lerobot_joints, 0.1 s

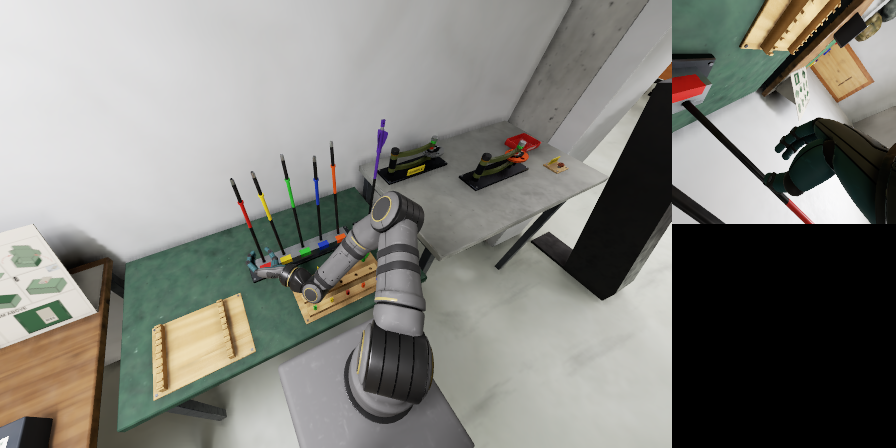R joints 38 72 37 124 -53 -68 -121, 506 146 171, 100 1 4, -1 100 -1, 28, tips 13 19 105, 20 59 105, 5 60 105. Torso joints 587. Base. Camera 9 125 824, 59 -28 -76, -43 -90 0
{"j1.pos": 37.8, "j2.pos": 72.0, "j3.pos": 37.5, "j4.pos": 124.5, "j5.pos": -52.8, "j6.pos": -67.5, "j7.pos": -121.0, "grip.pos": 35, "thumb_x.pos": 12.5, "thumb_y.pos": 18.9, "thumb_z.pos": 104.5, "index_x.pos": 20.1, "index_y.pos": 59.2, "index_z.pos": 105.3, "middle_x.pos": 5.2, "middle_y.pos": 59.7, "middle_z.pos": 104.8, "t1.pos": 587.1, "forward.pos": 0.0, "left.pos": 0.0, "turn_left.pos": 0.0}

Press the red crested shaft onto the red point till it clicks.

{"j1.pos": 38.1, "j2.pos": 71.9, "j3.pos": 37.0, "j4.pos": 126.1, "j5.pos": -53.0, "j6.pos": -68.7, "j7.pos": -122.0, "grip.pos": 35, "thumb_x.pos": 12.7, "thumb_y.pos": 18.2, "thumb_z.pos": 104.4, "index_x.pos": 20.2, "index_y.pos": 59.3, "index_z.pos": 105.3, "middle_x.pos": 4.6, "middle_y.pos": 60.0, "middle_z.pos": 105.5, "t1.pos": 587.1, "forward.pos": 0.0, "left.pos": 0.0, "turn_left.pos": 0.0}
